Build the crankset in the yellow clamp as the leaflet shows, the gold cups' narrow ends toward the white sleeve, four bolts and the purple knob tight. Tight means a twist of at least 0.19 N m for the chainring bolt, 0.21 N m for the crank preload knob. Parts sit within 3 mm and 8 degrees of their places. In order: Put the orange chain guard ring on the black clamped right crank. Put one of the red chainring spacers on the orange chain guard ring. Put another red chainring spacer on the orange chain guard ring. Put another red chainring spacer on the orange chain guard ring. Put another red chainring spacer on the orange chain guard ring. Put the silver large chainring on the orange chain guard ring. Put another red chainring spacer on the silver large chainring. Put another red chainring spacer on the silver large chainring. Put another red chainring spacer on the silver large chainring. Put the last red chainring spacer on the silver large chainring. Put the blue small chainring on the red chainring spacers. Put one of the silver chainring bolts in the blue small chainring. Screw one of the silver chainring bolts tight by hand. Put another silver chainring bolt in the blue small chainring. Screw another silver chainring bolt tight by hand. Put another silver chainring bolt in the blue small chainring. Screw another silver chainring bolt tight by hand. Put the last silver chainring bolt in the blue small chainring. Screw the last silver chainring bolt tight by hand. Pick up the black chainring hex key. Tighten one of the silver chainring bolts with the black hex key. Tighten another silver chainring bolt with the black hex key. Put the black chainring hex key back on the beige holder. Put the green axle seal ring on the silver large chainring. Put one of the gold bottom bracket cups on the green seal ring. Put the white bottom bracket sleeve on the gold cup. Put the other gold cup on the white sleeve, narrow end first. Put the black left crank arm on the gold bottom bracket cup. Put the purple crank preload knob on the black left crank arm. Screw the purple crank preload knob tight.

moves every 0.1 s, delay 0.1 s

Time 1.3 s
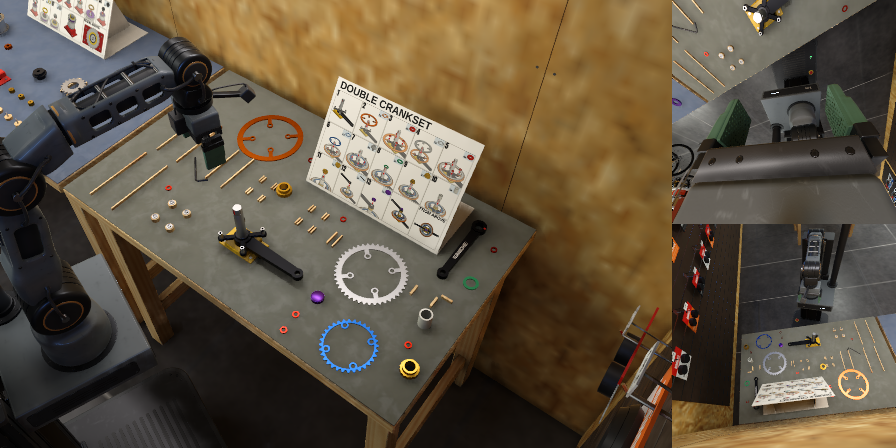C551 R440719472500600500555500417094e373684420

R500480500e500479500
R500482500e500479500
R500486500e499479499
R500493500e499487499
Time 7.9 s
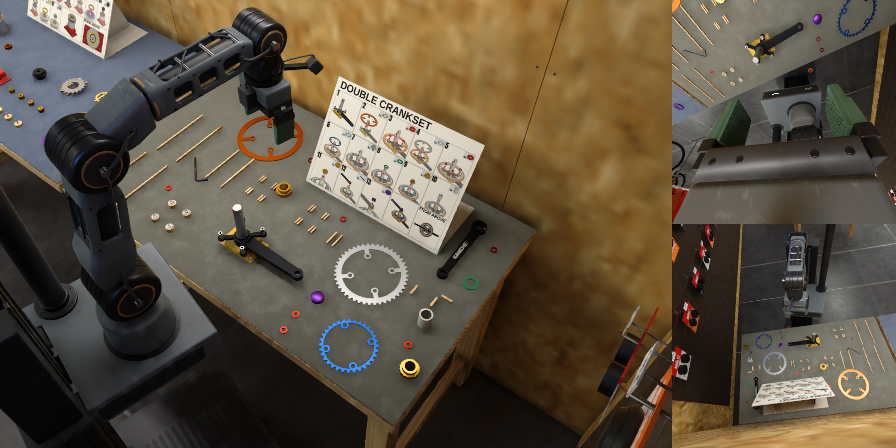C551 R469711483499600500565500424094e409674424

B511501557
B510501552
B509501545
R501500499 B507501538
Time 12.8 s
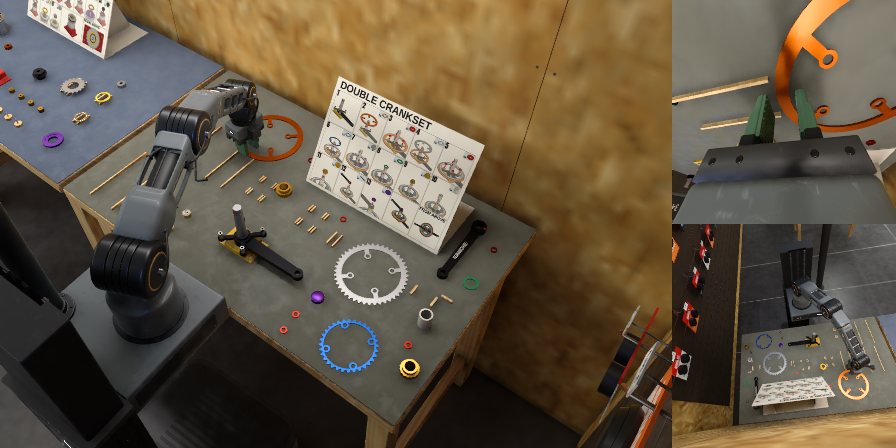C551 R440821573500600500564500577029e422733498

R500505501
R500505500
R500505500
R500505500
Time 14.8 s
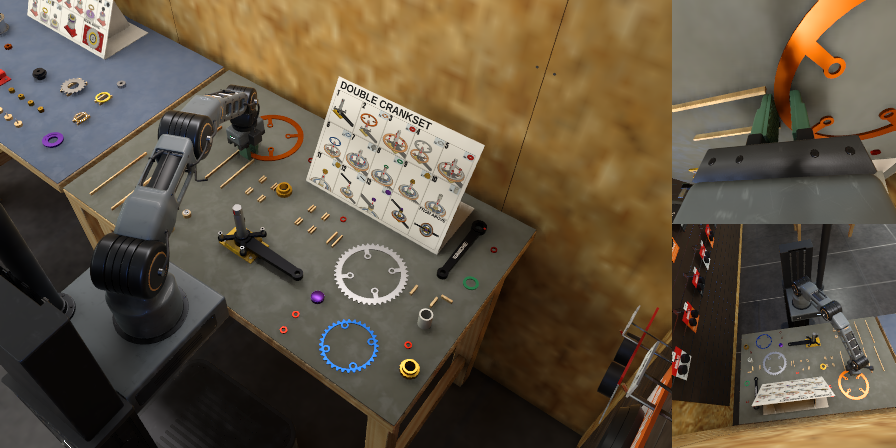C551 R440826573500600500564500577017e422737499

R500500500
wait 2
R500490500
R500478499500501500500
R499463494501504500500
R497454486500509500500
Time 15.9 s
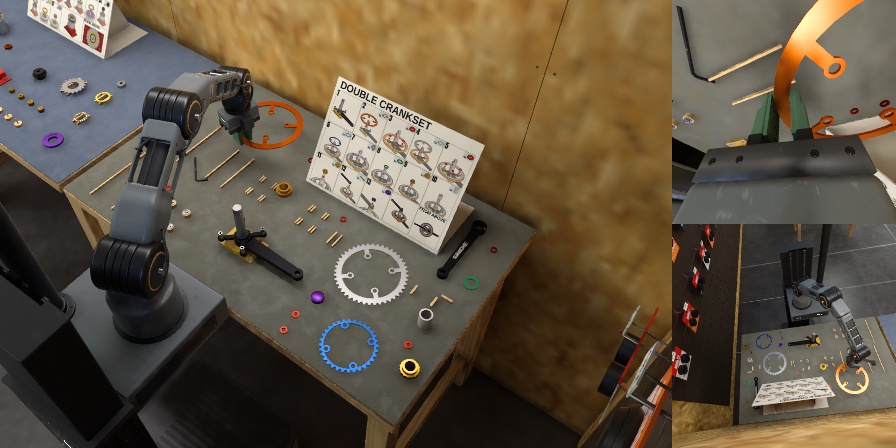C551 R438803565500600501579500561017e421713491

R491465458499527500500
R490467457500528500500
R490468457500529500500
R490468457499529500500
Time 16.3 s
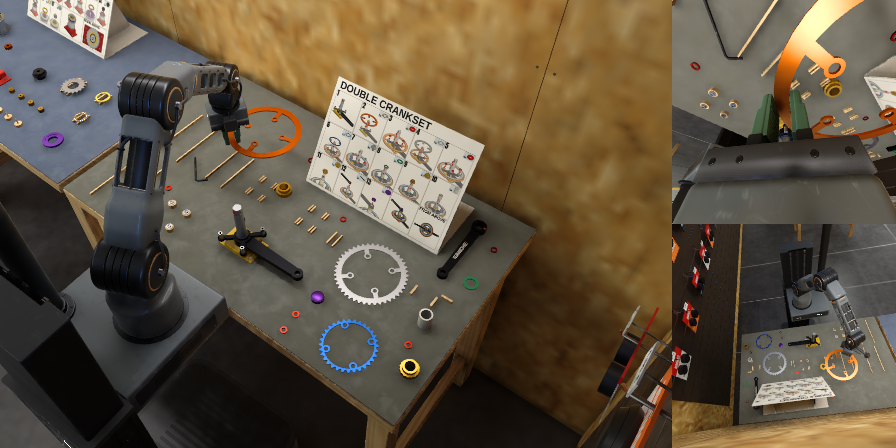C551 R434786545500600501598500521017e416690471

R491468457499529500500
R491469457500529500500
R490473456500529500500
R490480457499529500500
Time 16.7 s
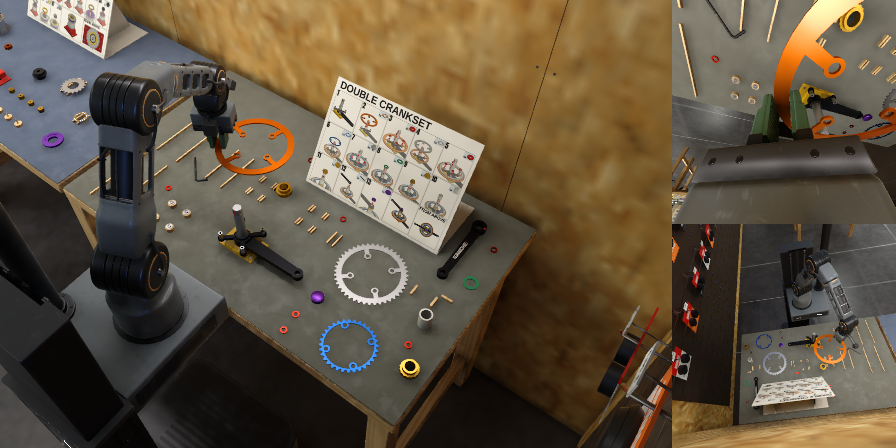C551 R430773528500600501598500479017e412679452

R492494462499526500500
R493508468499522500500
R495527476499517500500
R496543484500511500500
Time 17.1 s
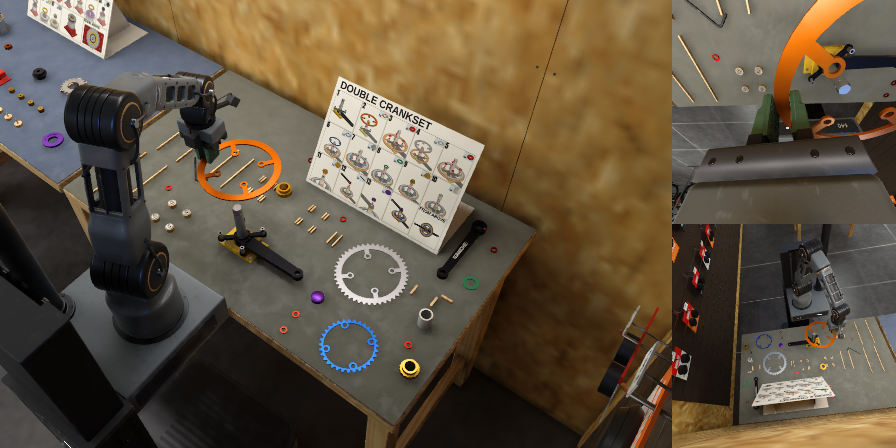C551 R427771514500600501586500449017e410676443

R498555492500506500500
R500559497
R500554500
R500546500
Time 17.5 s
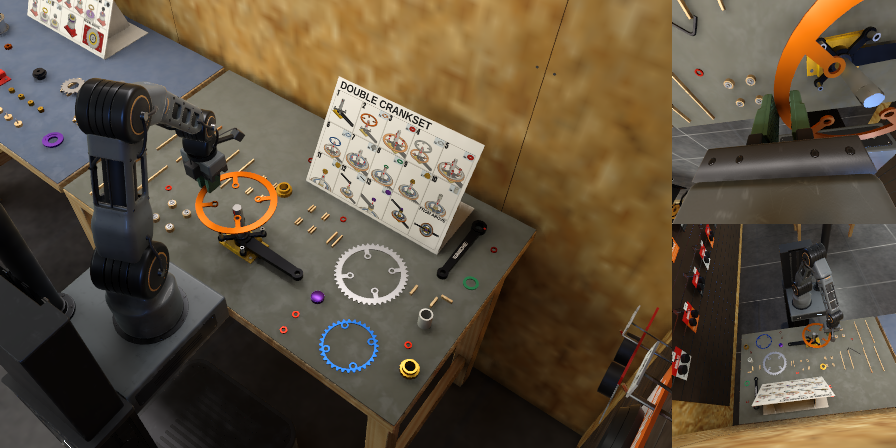C551 R426792509500600500580500440017e412679453

R500533500
R500521500
R500509500
hold
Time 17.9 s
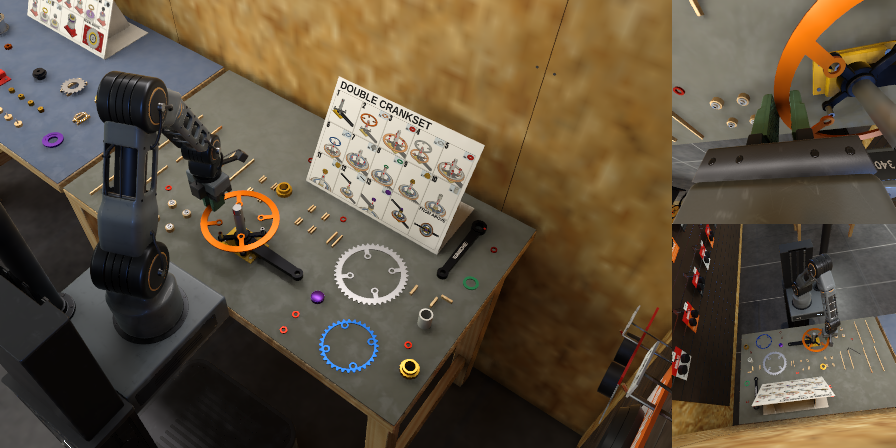C551 R426808509500600500580500440017e415686465

hold
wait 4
R501500499
R501501497
R501502495
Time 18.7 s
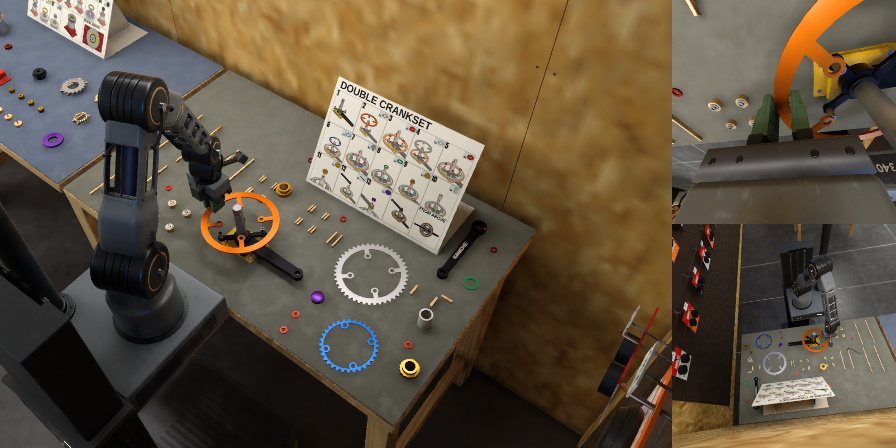C551 R426808509500600501580500440017e415686465

R501501494499501500500
R501501494
R501501494
R501501494
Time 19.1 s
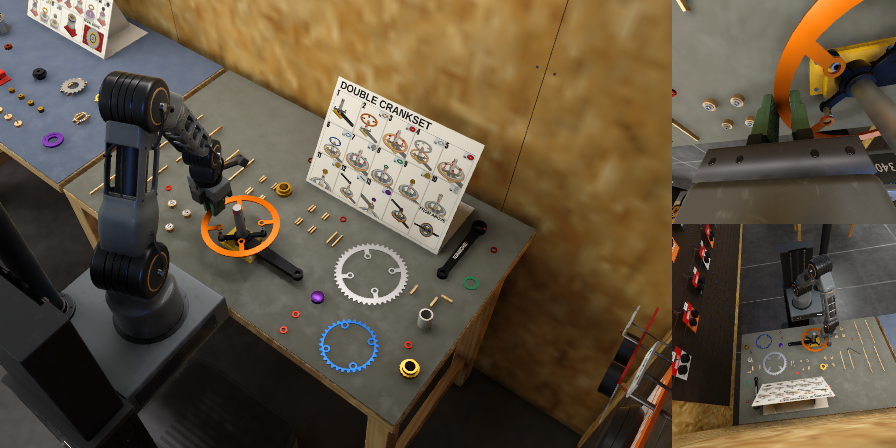C551 R427809507500600500579500439017e415685465

R501502495
R501504498
R501505500
R500505500
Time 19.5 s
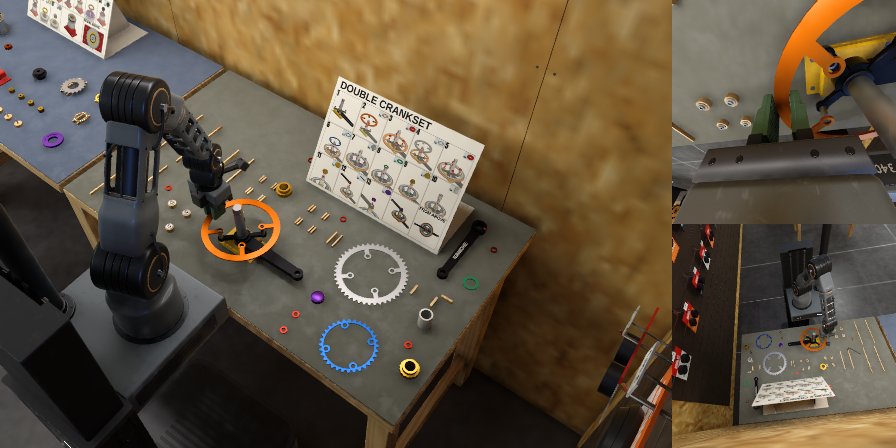C551 R427810505500600500579500439017e416686465

R500505500
R500506500
R500506500
R500505500
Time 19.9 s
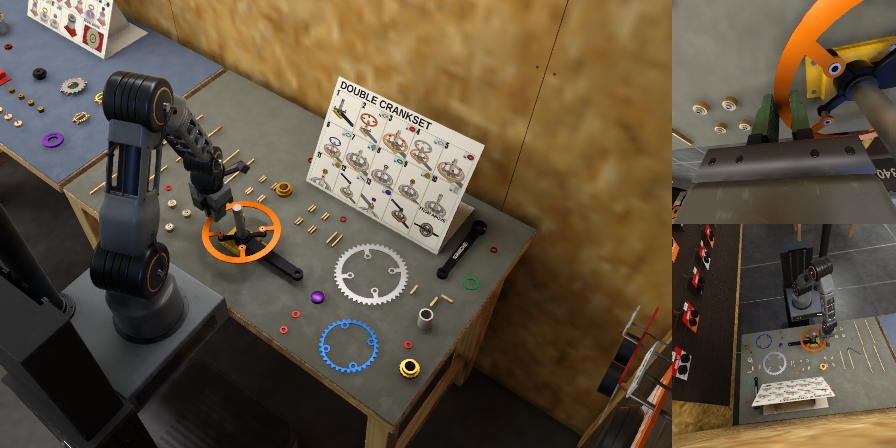C551 R427812505500600500579500439017e416687467

R500505500
R500505500
R500504500
R500502500
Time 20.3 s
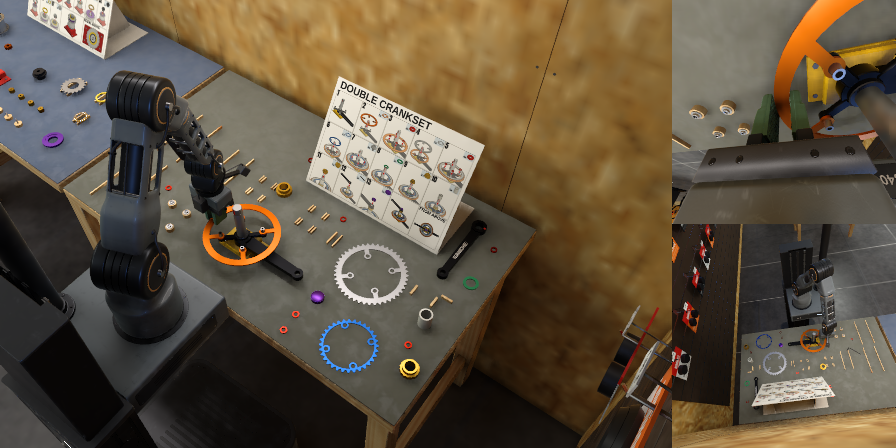C551 R427815505500600500579500439017e417688468

hold
hold
R500501500500500500510
R500501500500500500508
hold
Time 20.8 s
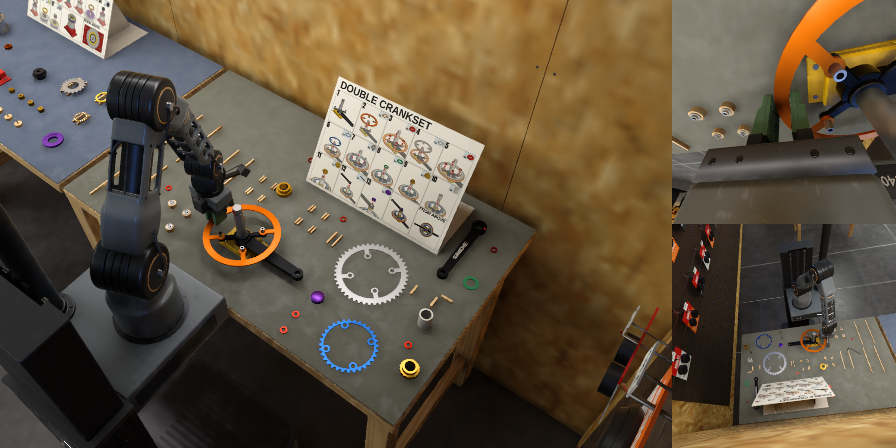C551 R427815505500600499579499439017e417689469

hold
hold
hold
hold
hold
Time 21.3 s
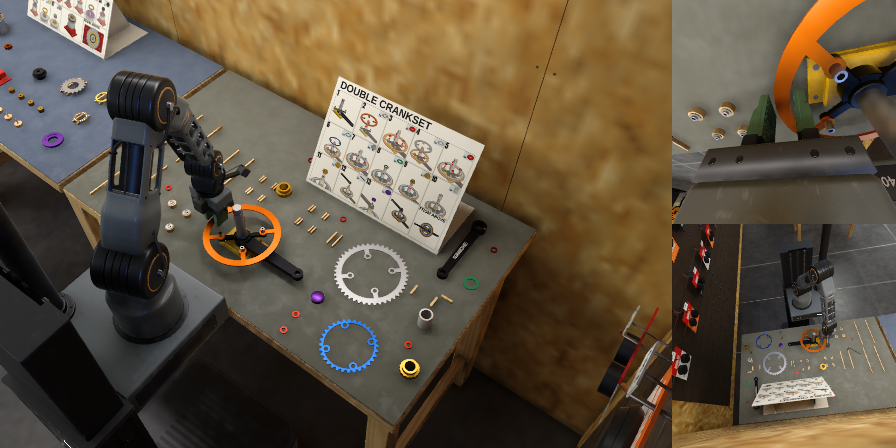C551 R427815505500600499579500439025e417689469

R501494491501500500503
R501486481
R499477470
R496472465
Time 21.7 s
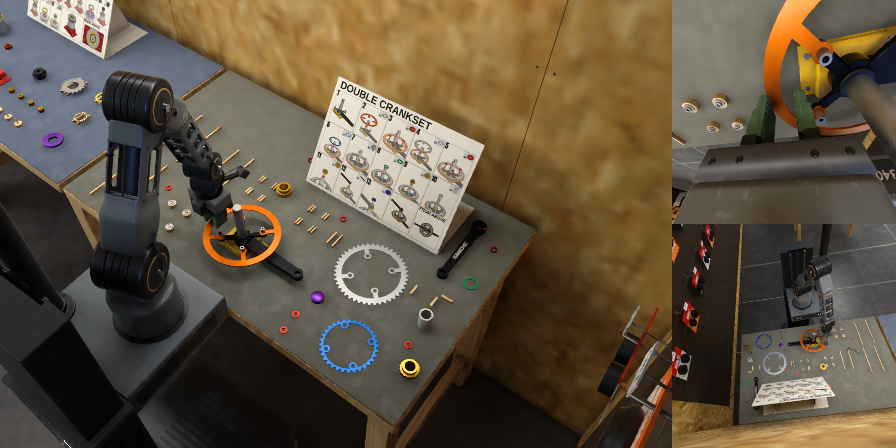C551 R427810498500600501579500439028e416684461

R489473472499499500500
R479478486
R467485505499497500500
R457491520500496500500
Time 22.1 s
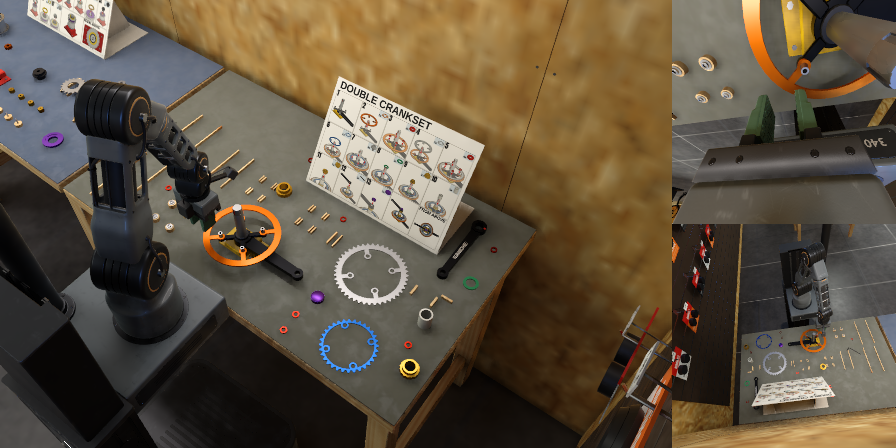C551 R421801491500600500580500440028e412678449

R451497532500496500500
R449501540500496501500
R448503544500496501500
R448503544500496501500
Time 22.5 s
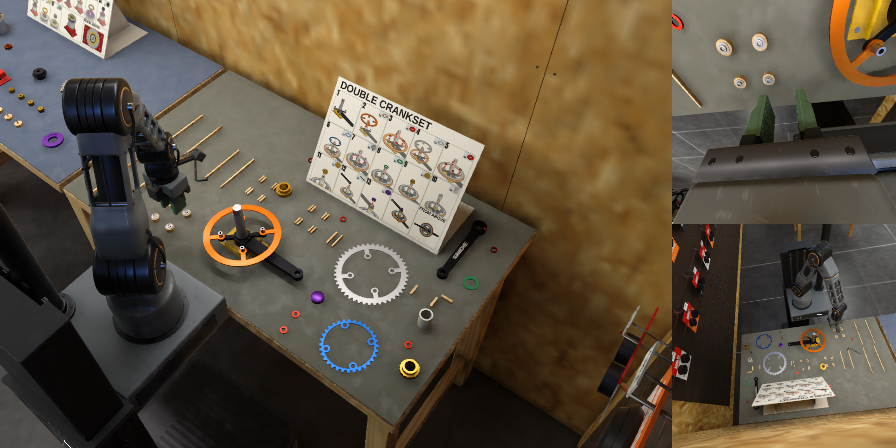C551 R398800507501600500584499445028e402681457

R449504545500495501500
R451506546501495501500
R460511544501496501500
R472516541501496501500
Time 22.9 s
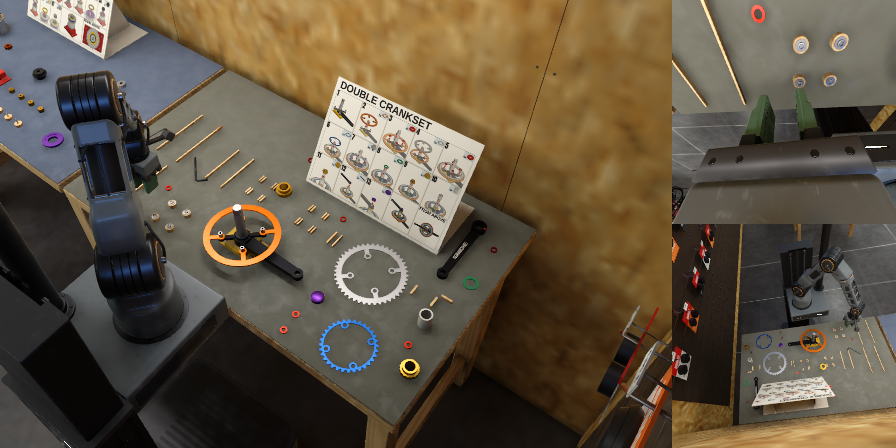C551 R378803525500600500587500451028e393689470

R490521536
R507526529500498500500
R523529520
R531529514
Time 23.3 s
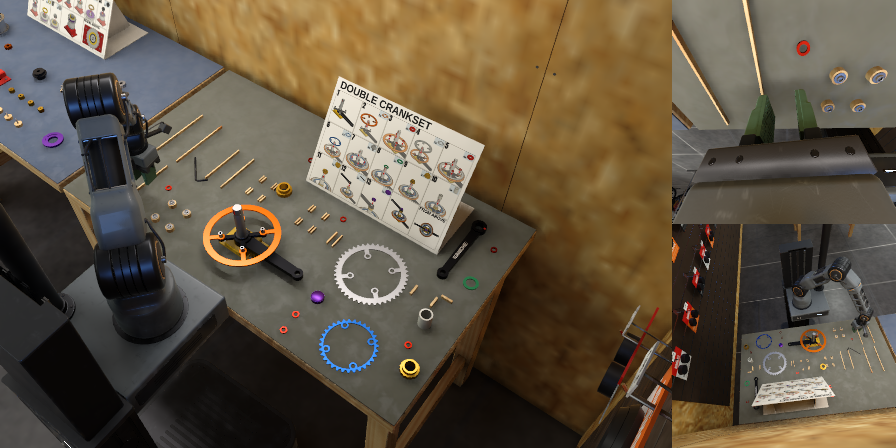C551 R380813537500600500589499454028e392699481

R528523509
R519515505
R509507502
hold
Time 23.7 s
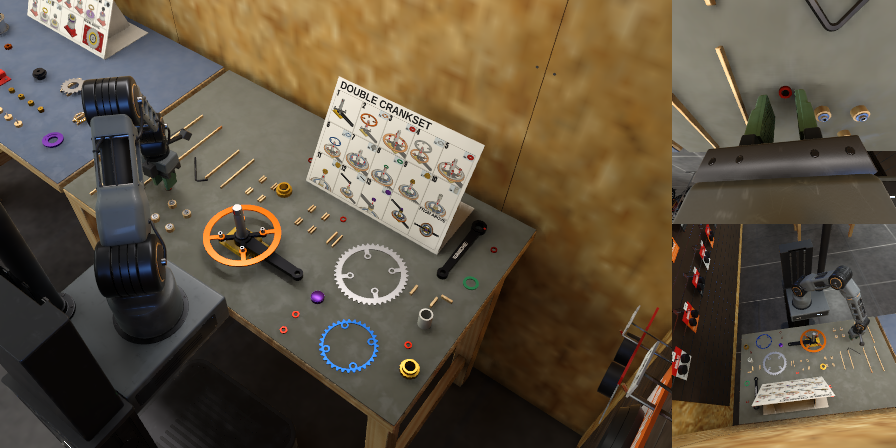C551 R388820539500600500589500454028e395704485

R501500500
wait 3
R500501500
R500503501
R501505501
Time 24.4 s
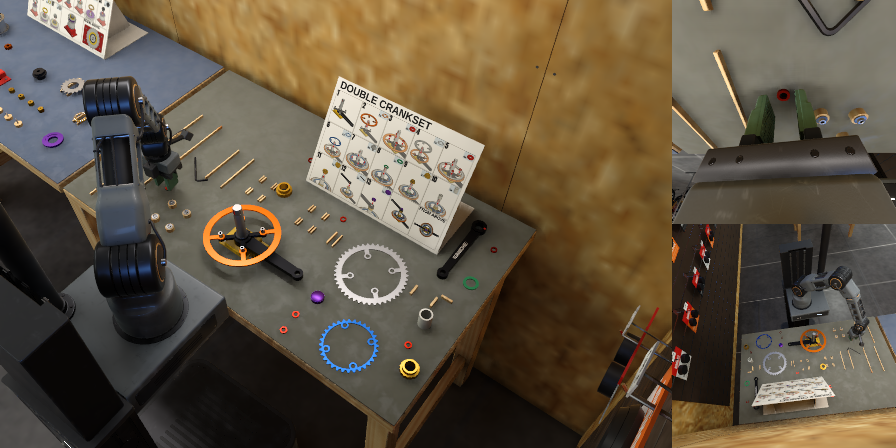C551 R388821539500600500589500454028e396704486

R501506501
R501506501
R500505501
R500505500
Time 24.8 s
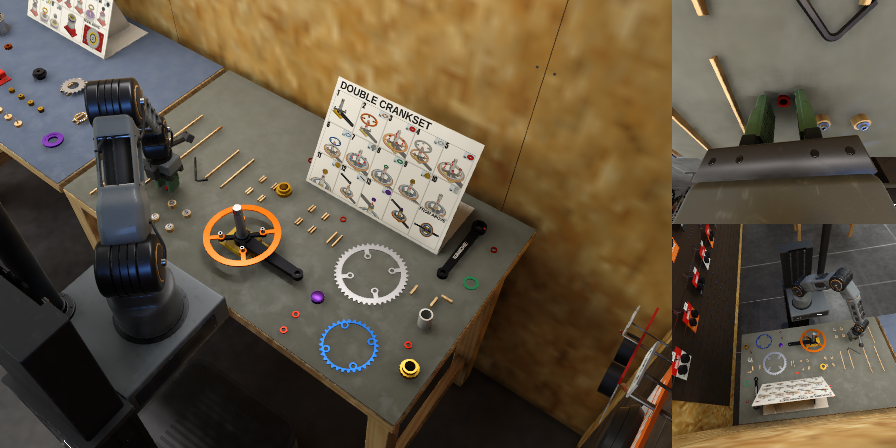C551 R389823540500600500589500454028e396706487

R500505499
R500506500
R500506500
R500505500
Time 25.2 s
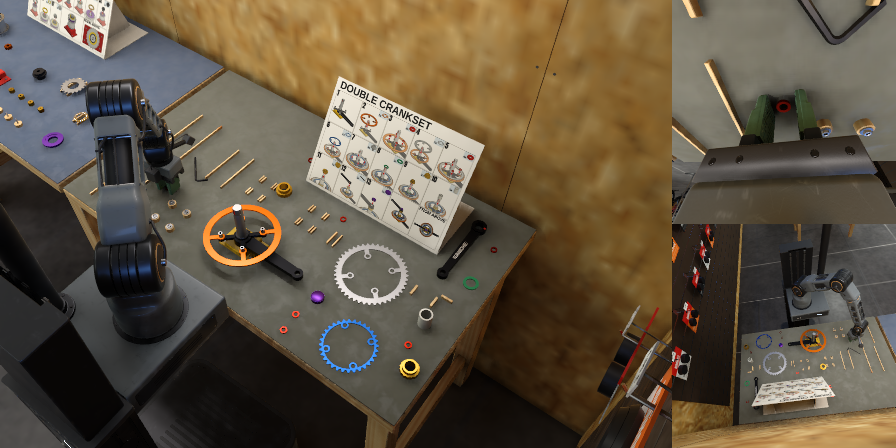C551 R389825540500600500589500454028e396707488

R500500500
hold
hold
hold
hold
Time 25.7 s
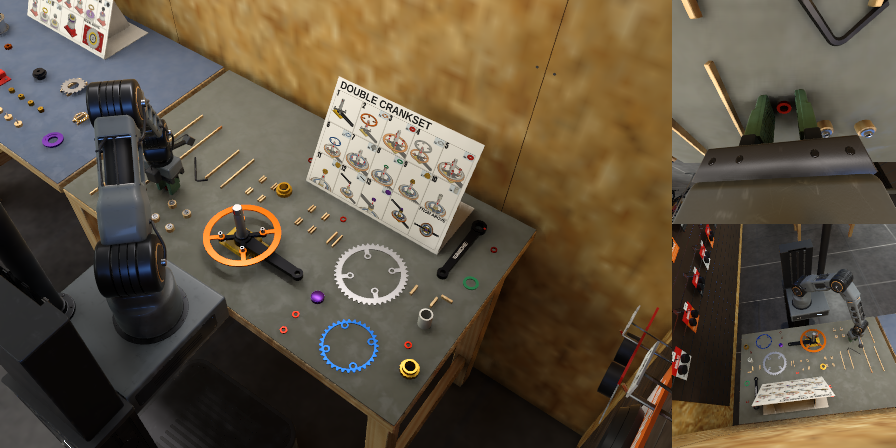C551 R389825540500600500589500454028e396708488

hold
R500500500500500500472
hold
hold
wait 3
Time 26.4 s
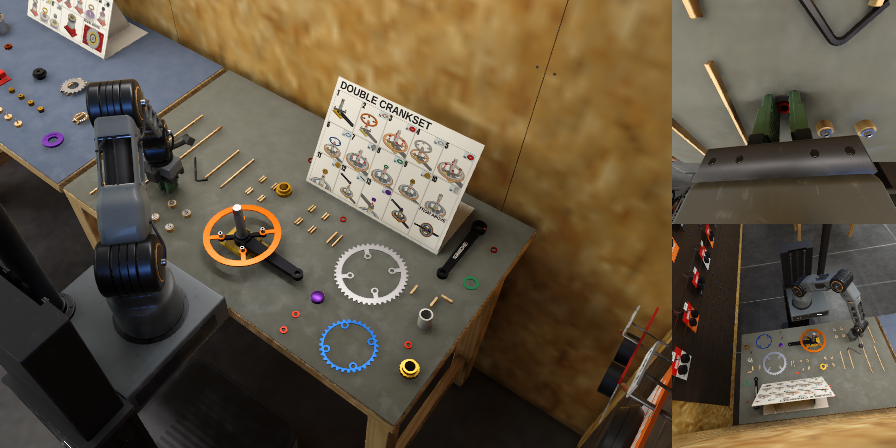C551 R389825540500600500589500454015e396707488

hold
hold
R500490499
R501480499
R505471496500499500500
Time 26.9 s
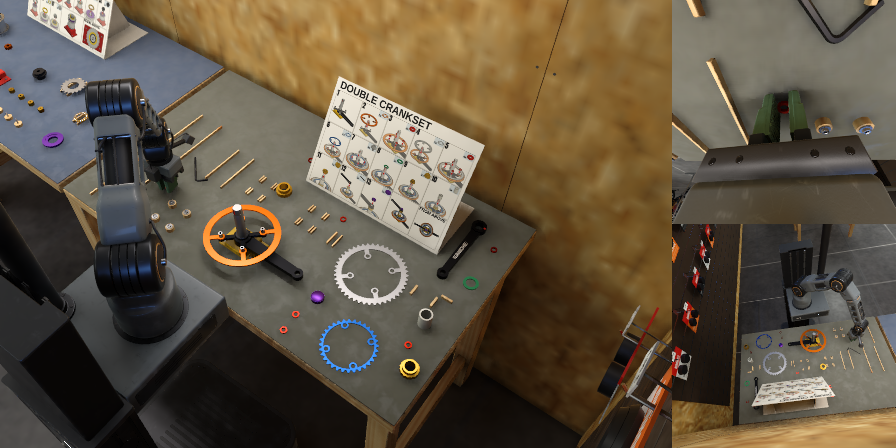C551 R389823540500600500589500454015e396707488

R511468493500498500500
R523470485500497500500
R535476477500495500500
R545485471500494500500
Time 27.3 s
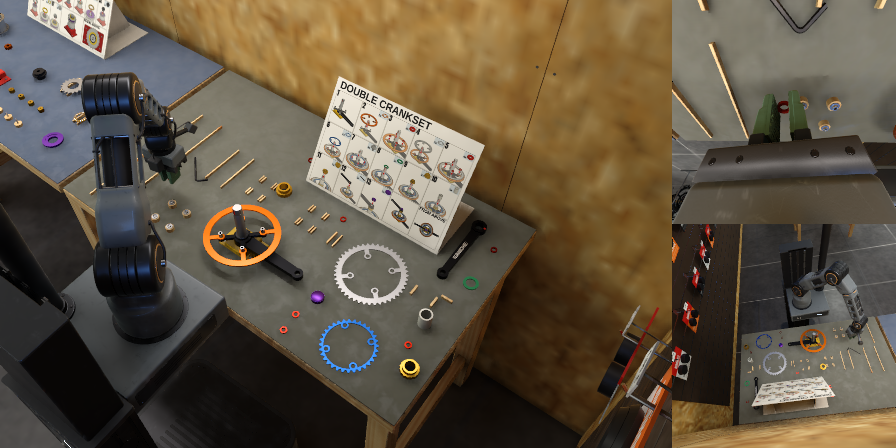C551 R395810535500600501590500457015e399697480

R550492468500493500500
R552498466499493500500
R552501466499493499500
R552502467500493499500
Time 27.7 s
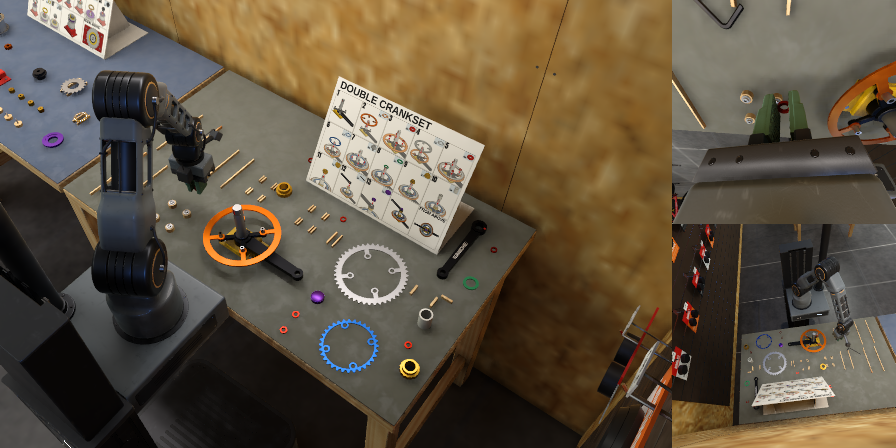C551 R419807520499600501594501467015e412688470

R551502467500493499500
R546501470499493499500
R538501475499494499500
R528501483
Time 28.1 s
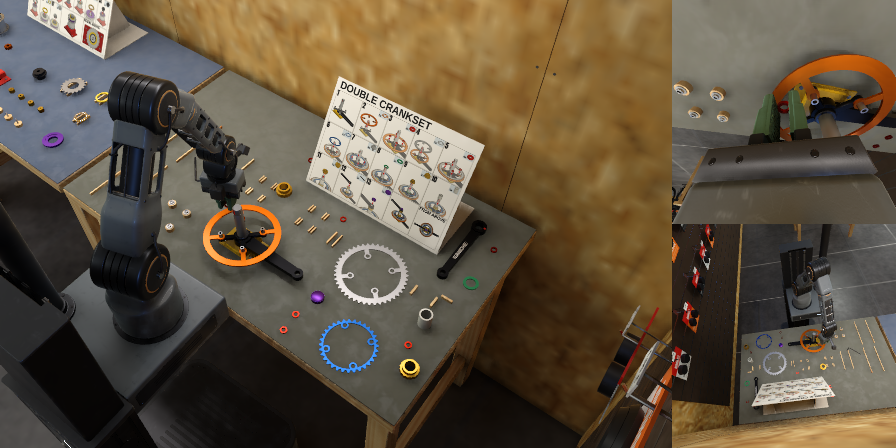C551 R438808508500600501597500477015e421686464

R518501489500498500500
R509501494
hold
hold
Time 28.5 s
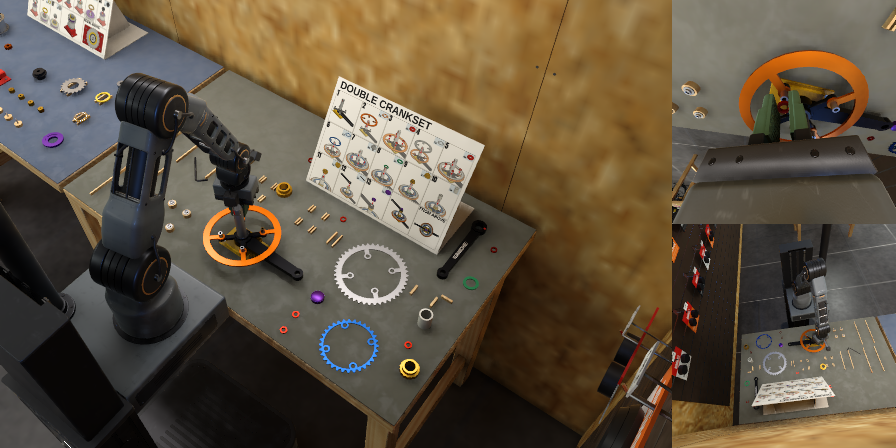C551 R443808505500600501598501478015e423686463

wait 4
R500501500
R500503501
R500505501
R500506501
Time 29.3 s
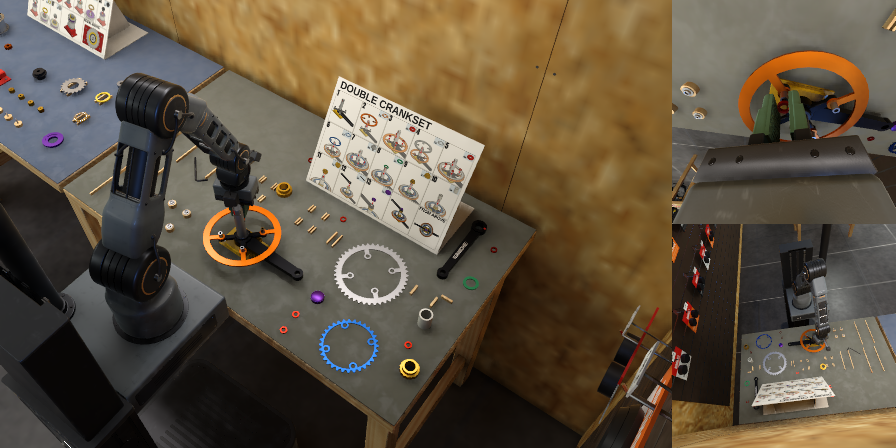C551 R443809505500600500598500478015e423687464

R500506500
R500506500
R500505500
R500505500
